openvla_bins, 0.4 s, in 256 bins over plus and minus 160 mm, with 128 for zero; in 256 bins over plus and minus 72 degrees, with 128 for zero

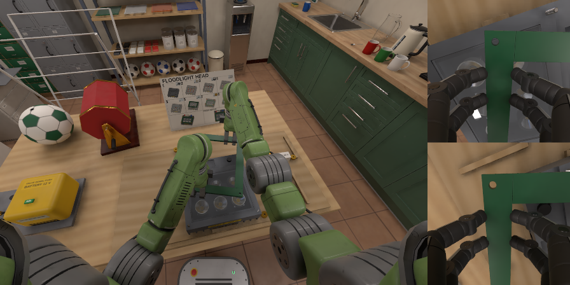R 78 -19 818, 0 62 79, -13 78 -61, 25, tips 19 -21 145, 18 21 145, -18 21 145, -18 -20 145. L -52 172 667, 0 62 79, 13 -78 61, 25, tips 19 21 145, 18 -21 145, -18 -20 145, -18 21 145. Base. Head 0 52. Camera 785, 0 -62 -79

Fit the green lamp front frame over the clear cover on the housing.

132 133 125 128 131 131 21 128 128 128 128 128 128 128 128 128 128 128 128 123 129 127 128 131 132 21 128 128 128 128 128 128 128 128 128 128 128 128 128 128 128 128 128
